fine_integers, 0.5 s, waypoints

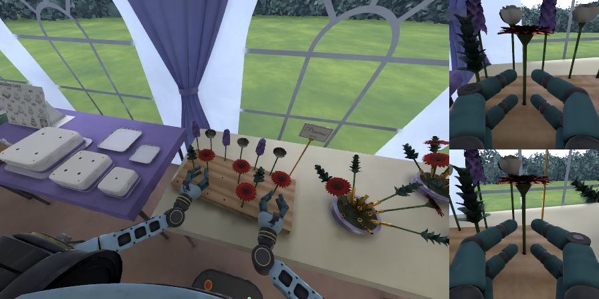R 447 -108 111, 99 -14 -3, -15 -99 -3, 16, tips 18 -16 132, 19 16 132, -19 16 131, -19 -16 131. L 494 218 111, 99 -14 -3, -14 -99 -3, 17, tips 19 16 131, 19 -17 132, -19 -16 131, -19 16 132. Base. Camera 130 20 681, 67 17 -72, 24 -97 0
44664,-10751,11137,21861,-1901,21324,1588,1814,-1576,13151,1857,1632,13150,-1857,1605,13099,-1857,-1616,13145,49392,21816,11104,21861,-1832,21353,1650,1908,1614,13130,1857,-1656,13154,-1857,-1561,13074,-1857,1647,13163,0,0,0

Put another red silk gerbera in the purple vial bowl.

49067,-11383,11029,21860,-1904,21327,1601,1809,-1571,13154,1857,1622,13157,-1857,1573,13098,-1857,-1550,13147,53820,21010,11018,21861,-1829,21354,1692,1911,1619,13127,1857,-1654,13161,-1857,-1570,13069,-1857,1657,13158,-3,-23,-1
